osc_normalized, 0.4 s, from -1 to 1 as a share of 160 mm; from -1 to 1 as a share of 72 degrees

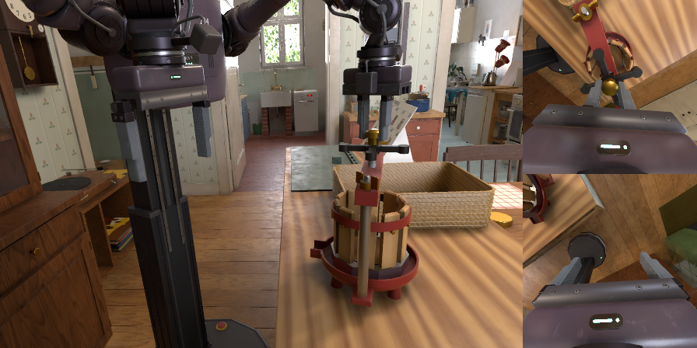R 392 -349 337, 0 0 -100, 0 -100 0, 110. L 576 -15 317, 0 0 -100, 97 -24 0, 29. Base. Camera 725 -642 447, -52 79 -31, 85 53 -6

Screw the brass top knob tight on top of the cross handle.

[0.000, 0.000, 0.000, 0.000, 0.000, 0.000, -1.00, -0.005, 0.008, -0.001, 0.000, -0.004, -0.704, 1.00, 0.000, 0.000, 0.000]
